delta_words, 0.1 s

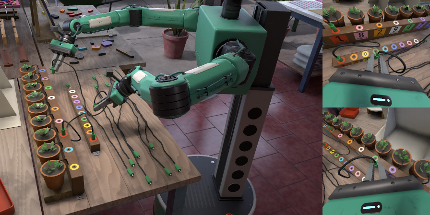R -422 654 1292, -28 68 -68, -93 -2 36, 13. L -195 700 1075, -75 66 0, 1 1 100, 13. Camera 803, 4 54 84, 100 -8 0

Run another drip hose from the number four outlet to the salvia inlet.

R right 1 down 18 near 2 tipnear 3 ccw 1 close 12 L down 15 away 2 tipaway 1 ccw 1 tipleft 2 close 13
